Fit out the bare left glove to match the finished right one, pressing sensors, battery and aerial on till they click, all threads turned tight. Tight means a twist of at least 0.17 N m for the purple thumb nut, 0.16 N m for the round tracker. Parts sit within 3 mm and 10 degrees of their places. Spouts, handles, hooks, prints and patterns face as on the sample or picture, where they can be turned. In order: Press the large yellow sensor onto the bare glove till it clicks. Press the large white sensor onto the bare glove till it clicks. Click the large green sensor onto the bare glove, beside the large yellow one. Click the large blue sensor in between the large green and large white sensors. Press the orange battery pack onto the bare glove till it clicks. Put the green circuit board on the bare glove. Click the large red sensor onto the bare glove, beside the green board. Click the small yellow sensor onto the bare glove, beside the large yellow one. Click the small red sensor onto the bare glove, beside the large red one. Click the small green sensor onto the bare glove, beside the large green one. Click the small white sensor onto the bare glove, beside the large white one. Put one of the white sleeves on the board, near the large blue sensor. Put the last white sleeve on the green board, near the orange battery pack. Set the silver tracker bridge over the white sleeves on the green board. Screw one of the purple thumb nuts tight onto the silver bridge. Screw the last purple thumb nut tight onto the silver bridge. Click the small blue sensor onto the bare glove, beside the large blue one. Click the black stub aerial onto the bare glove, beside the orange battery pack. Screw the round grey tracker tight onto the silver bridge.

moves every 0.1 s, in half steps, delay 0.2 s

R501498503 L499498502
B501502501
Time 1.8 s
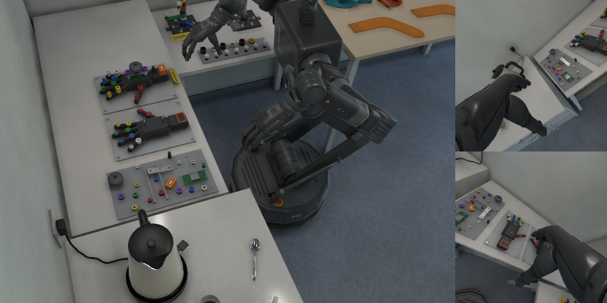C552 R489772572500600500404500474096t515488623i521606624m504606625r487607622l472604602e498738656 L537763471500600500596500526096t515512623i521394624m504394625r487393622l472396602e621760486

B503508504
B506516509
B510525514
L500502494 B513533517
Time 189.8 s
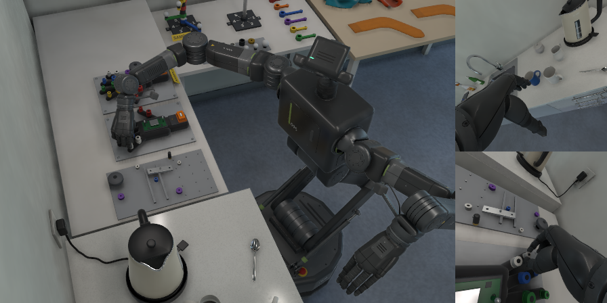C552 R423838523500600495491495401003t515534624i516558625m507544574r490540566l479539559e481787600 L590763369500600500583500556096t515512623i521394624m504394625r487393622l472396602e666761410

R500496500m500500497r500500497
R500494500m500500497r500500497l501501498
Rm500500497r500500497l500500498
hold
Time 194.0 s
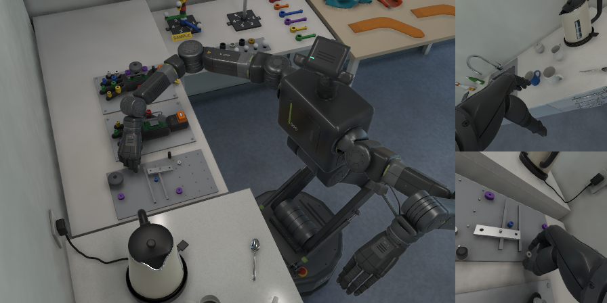C552 R431845503500600495492495401012t515528625i515566625m506544574r491540566l478539560e477790590 L590763369500600500583500556096t515512623i521394624m504394625r487393622l472396602e666761410

Rt500505500i500495500
Rt500500499i500495500
Ri500495500
Ri501495500
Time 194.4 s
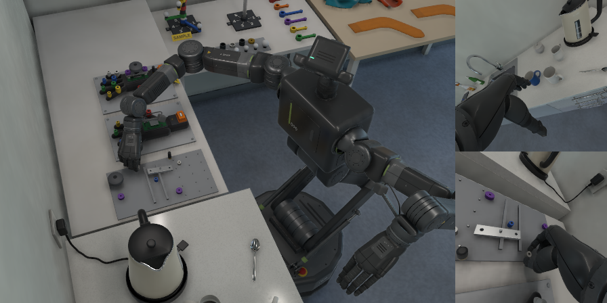C552 R431845503500600495491495401005t515532625i516560626m506544574r491540566l478539560e477790590 L590763369500600500583500556096t515512623i521394624m504394625r487393622l472396602e666761410

Rt500502500i500498499
Rt501507499i501496498m500500499r500500499l501500499
Rt501512497i501492497m500500497r500500497l501500497
Rt502513497i502491497
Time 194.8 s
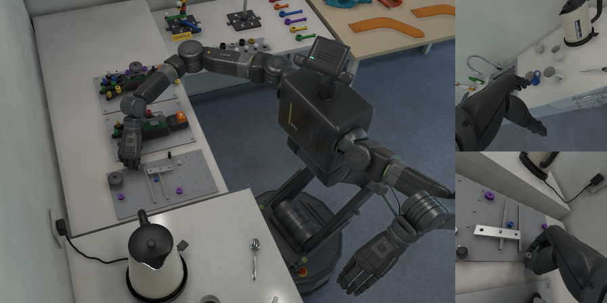C552 R431845503500600495492495401004t515531624i516557625m506544574r491540566l479539559e477790590 L590763369500600500583500556096t515512623i521394624m504394625r487393622l472396602e666761410

R500488500t502513496m500500497r500500497l501500497
R502472501i501491497m500500497r499500497
R500448504m500500497l500500498
R501430513t502510497m500500497r500500497l500500498
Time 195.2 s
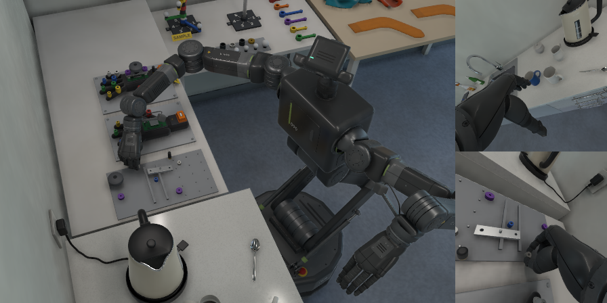C552 R431843503500600495492495401002t514534624i516557625m506544570r490540562l479539556e477789591 L590763369500600500583500556096t515512623i521394624m504394625r487393622l472396602e666761410

R501414530e508464524
R504414551m500500497r500501497l500501498e514462537
R506426575
R508450593m500500497l500501498
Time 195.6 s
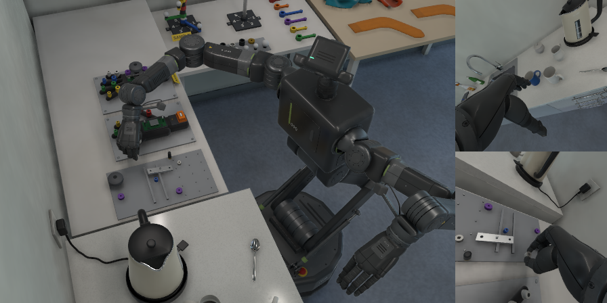C552 R431828508499600494491494401002t514534624i516557625m507544567r490540558l479540553e479783595 L590763369500600500583500556096t515512623i521394624m504394625r487393622l472396602e666761410

R508472603
R509488606t503510497m500501498r500501499l500501499
R507498601 L499498502
R508502593
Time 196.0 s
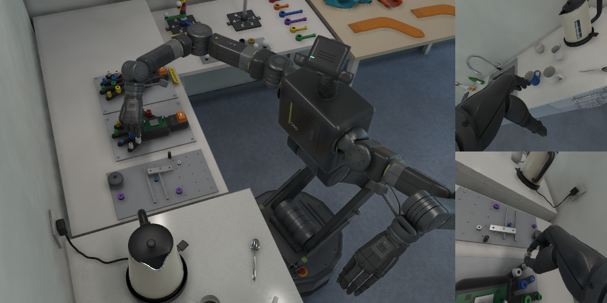C552 R433821527499600494491494401002t515534624i516557625m507544564r490541557l478541551e486782609 L590763370500600500583500556096t515512623i521394624m504394625r487393622l472396602e666761409

R507506573t502510497r499501499
R505512555
R502516533
R499516515
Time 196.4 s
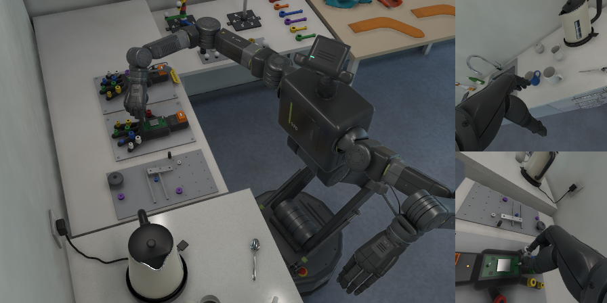C552 R434822543499600494492494401002t515534624i516557625m507545563r490542556l478542551e492783618 L590763370500600500583500556096t515512623i521394624m504394625r487393622l472396602e666761409

R499510504
hold
hold
hold
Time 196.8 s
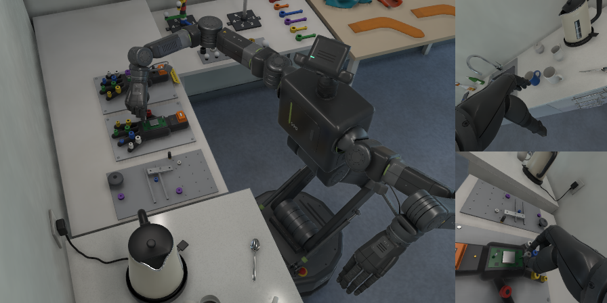C552 R434825545500600495492495401002t515534624i516557625m507545563r490542556l478542551e493783619 L590763370500600500583500556096t515512623i521394624m504394625r487393622l472396602e666761409

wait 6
R499500497
hold
R500500500
hold
hold
hold
hold
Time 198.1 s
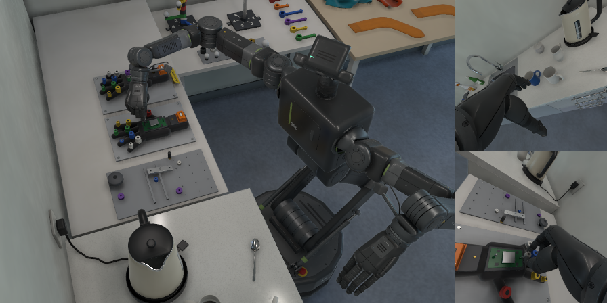C552 R434825544500600495492495401002t515534624i516557625m507545563r490542556l478542551e493783619 L590763370500600500583500556096t515512623i521394624m504394625r487393622l472396602e666761409

hold
R498502499
R498508499
R500512500
R500512500
R500508500
hold
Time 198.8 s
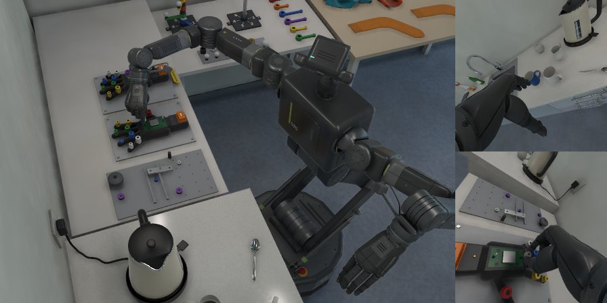C552 R434826544500600495491495401002t515534624i516557625m507545563r490542556l478542551e493784619 L590763370500600500583500556096t515512623i521394624m504394625r487393622l472396602e666761409

hold
R500498500
hold
R500500500
R500506500
R500510500
R500512500
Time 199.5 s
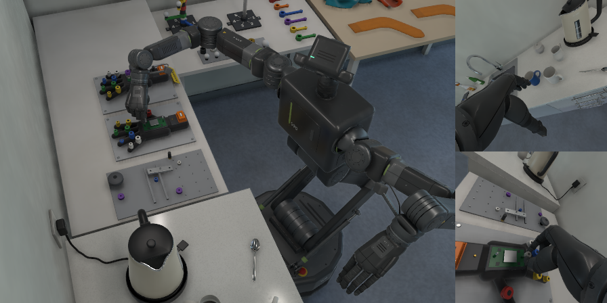C552 R434827544500600495492495401002t515534624i516557625m507545563r490542556l478542551e493784619 L590763370500600500583500556096t515512623i521394624m504394625r487393622l472396602e666761409

R500508500
hold
hold
hold
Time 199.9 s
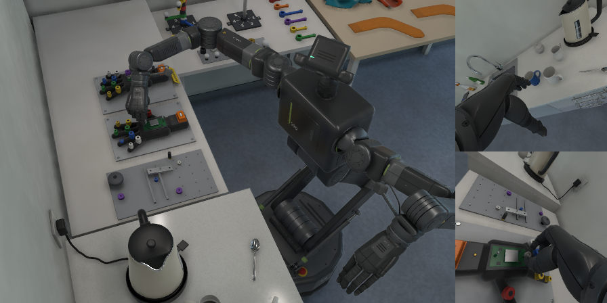C552 R434829544500600495492495401002t515534624i516557625m507545563r490542556l478542551e493784619 L590763370500600500583500556096t515512623i521394624m504394625r487393622l472396602e666761409

R500510500
R500520500
R500524500
R498516499
R500508500
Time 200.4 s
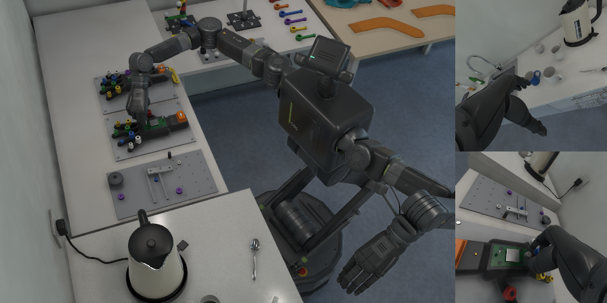C552 R434832544500600495491495401002t515534624i516557625m507545563r490542556l478542551e493785619 L590763370500600500583500556096t515512623i521394624m504394625r487393622l472396602e666761409

hold
hold
hold
R497504501t501505499i501495498
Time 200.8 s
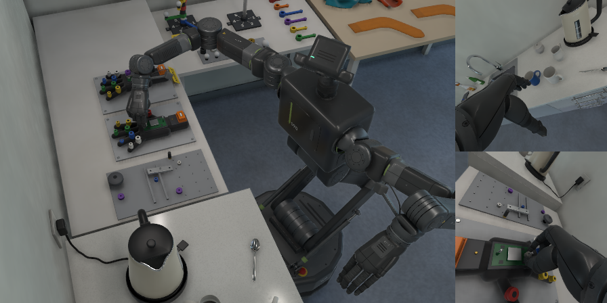C552 R434833544500600495491494401002t515534624i516557625m507545563r490542556l478542551e493785619 L590763370500600500583500556096t515512623i521394624m504394625r487393622l472396602e666761409

Rt499500500i500499500
Rt500499500i500501500
R500502500t500498500i500501500
R500492500t500497500i500502500
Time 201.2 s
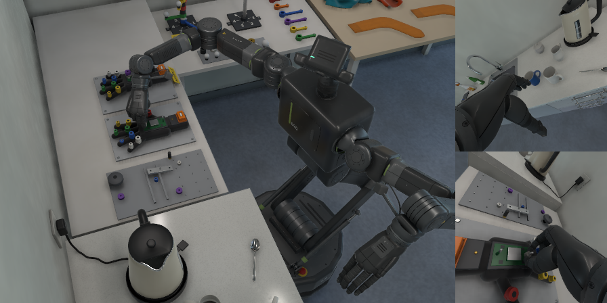C552 R434833544500600494491494401004t515533624i516558626m507545563r490542556l478542551e493785619 L590763370500600500583500556096t515512623i521394624m504394625r487393622l472396602e666761409

R500476500t500497500i500502500
R503450497500498500500t500497500i499503500
R513434488500496500500t500499500i499504500m500498503r500500503l500499501
R536446460500494500500m500499503r500499504l501498505e495484496
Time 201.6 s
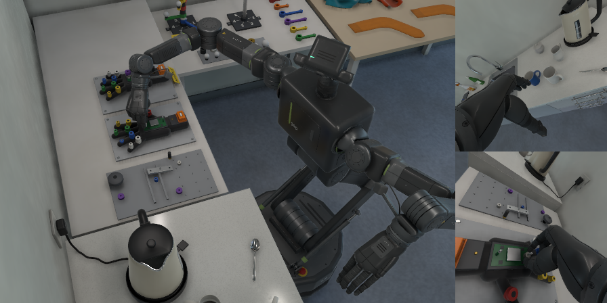C552 R434830544500600495492495400008t515530624i516560626m507545563r490542556l478542551e493784619 L590763370500600500583500556096t515512623i521394624m504394625r487393622l472396602e666761409

R561472435500494500500m500499507r500498507l500499504
R575490419500492500500m500501505l500499502
R578496418500492500500m500500503r500501503l500500502
R578502418500492500500m500500502r500500502
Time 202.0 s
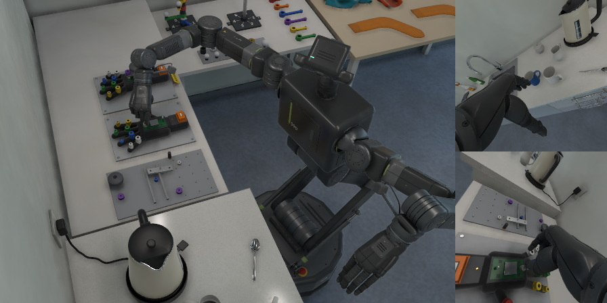C552 R442822536500600495495495400009t515529624i515564626m507543569r490540562l478540555e493782618 L590763370500600500583500556096t515512623i521394624m504394625r487393622l472396602e666761410

R578506418500492500500m499500502r500500502
R575518421500492500500m499500502l501500502
R571532426498490499500m500500502r500500501e477500470
R556554442498490499500m500500502r500500501
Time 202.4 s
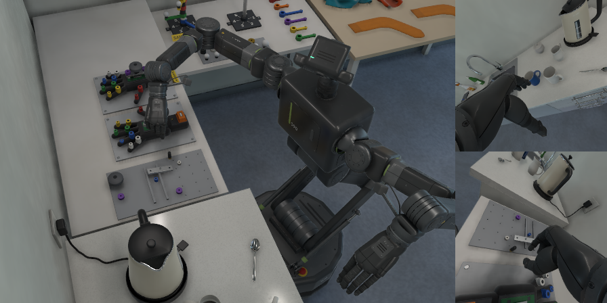C552 R458823520500600495501495400010t515529624i515564626m506544571r490540565l478540557e489783613 L590763370500600500583500556096t515512623i521394624m504394625r487393622l472396602e666761410

R536566462498492499500m500500502l500500501
R518568481500494500500
R506560496500496500500
R502544501
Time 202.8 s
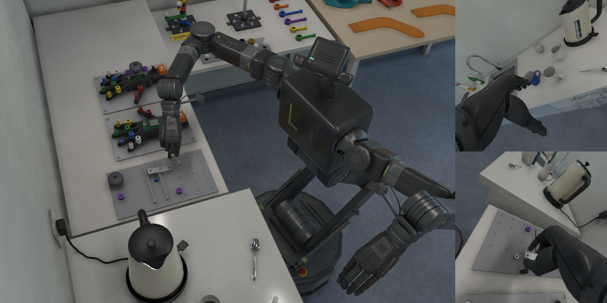C552 R468833509500600495507495400009t515529624i515564626m506543574r490540566l478540559e486785609 L590763369500600500583500556096t515512623i521394624m504394625r487393622l472396602e666761410

R499528502498498499500
R497512501
hold
hold
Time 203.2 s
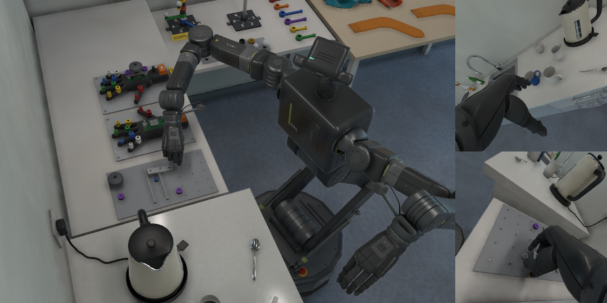C552 R468841509500600495509494401009t515529624i515564626m506543574r490540566l478540559e486787609 L590763370500600500583500556096t515512623i521394624m504394625r487393622l472396602e666761410

hold
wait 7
R499508502t500498501i500502500
R500516500
R500520500
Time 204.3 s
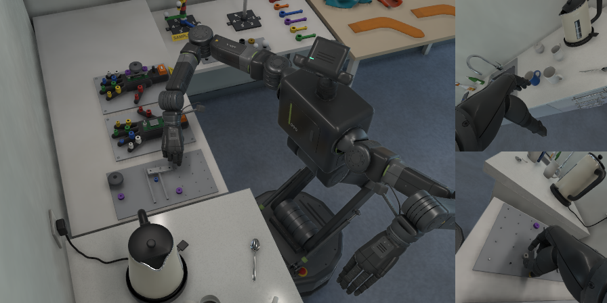C552 R468842509500600494509494401010t515529624i515565626m506543574r490540566l478540559e486787609 L590763369500600500583500556096t515512623i521394624m504394625r487393622l472396602e666761410

R500514500
hold
hold
Rt500505500i500496500
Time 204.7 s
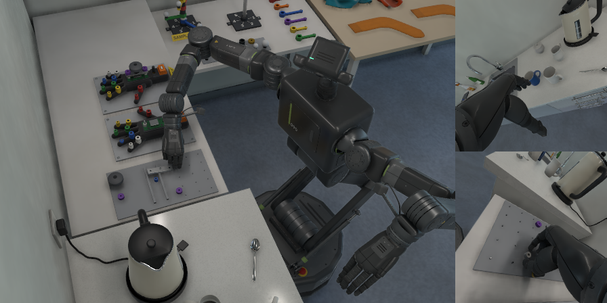C552 R468845509500600494509494401012t515528625i515566626m506544574r490540566l478540559e486788608 L590763370500600500583500556096t515512623i521394624m504394625r487393622l472396602e666761410

Rt500507500i500494500
Ri500494500
Rt501507500i501494500
Rt500506500i501494500
Rt500503499i500497499
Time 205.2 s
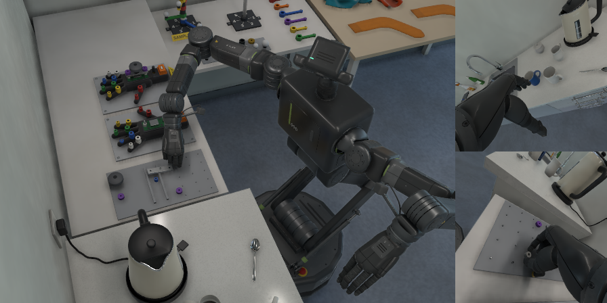C552 R468845509500600494509494401004t515533625i515560626m506544574r490540566l478540559e486788608 L590763370500600500583500556096t515512623i521394624m504394625r487393622l472396602e666761410

Rt501507497i501493497m500500499r500500499
Rt501511496i502489496m500500497r500500497l501500498
R499500502t502514496i502488496
R499488502m500500497r500500497l501501497
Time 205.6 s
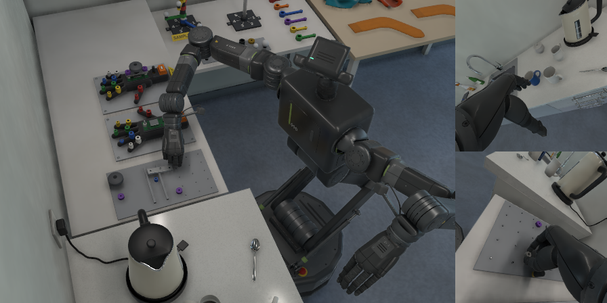C552 R468845509500600494509494401002t515534625i516558626m506544574r490540565l478540559e486788608 L590763370500600500583500556096t515512623i521394624m504394625r487393622l472396602e666761410

R499472502500502500500t502512496m500500497r500500497
R496446505500504500500t501512496m500500497l501500498
R493424512500506500500m500500497r500500497l500500498
R486412531500508500500e517472523
